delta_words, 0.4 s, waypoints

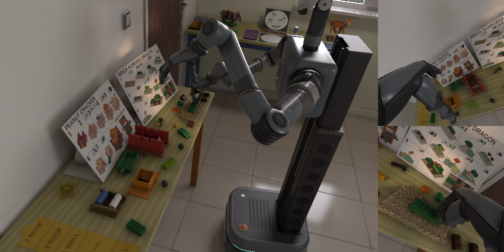R 106 934 1526, -5 99 -12, -94 0 33, 0, tips 16 42 123, 24 52 124, 6 48 122, -13 41 60. L 4 555 1045, 0 100 0, 99 0 -12, 96, tips 17 13 122, 29 -106 123, 6 -107 125, -18 -107 121. Camera 977, 4 59 81, 100 -7 0

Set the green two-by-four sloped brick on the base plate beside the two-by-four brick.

R right 1 up 25 tipaway 4 tipright 2 open 1t500493500i501510500m500512502r500500503 L away 1 tipaway 0
